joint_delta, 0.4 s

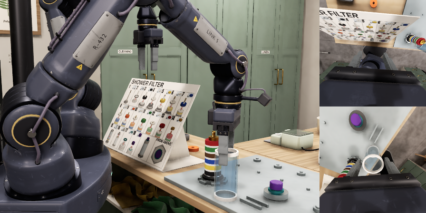R joints -19 42 6 92 -26 58 61, 477 -44 118, 0 0 -100, -34 -94 0, 70. L joints -19 -18 -11 108 -23 92 44, 270 300 323, 0 0 -100, 58 -81 0, 62. Torso joints 592. Base. Camera 324 -890 365, -1 99 -15, 100 1 0

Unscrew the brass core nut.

R478476484483525537571474 L500499500501500500500500 B500500500
